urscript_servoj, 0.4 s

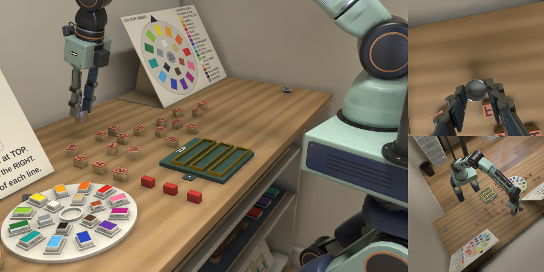R joints -25 47 3 73 -7 45 15, 645 294 88, 26 7 -96, 28 -96 1, 32. Torso joints 303. Base. Camera -229 817 435, 61 -69 -40, -75 -66 0
servoj([-0.4384, 0.8147, 0.0487, 1.2691, -0.1249, 0.7923, 0.2552])
rq_move(196)
set_torso([0.303])
set_base([0.000, 0.000, 0.0000])

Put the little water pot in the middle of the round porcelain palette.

servoj([-0.5270, 0.7078, 0.1144, 1.4683, -0.1501, 0.7133, 0.2050])
rq_move(212)
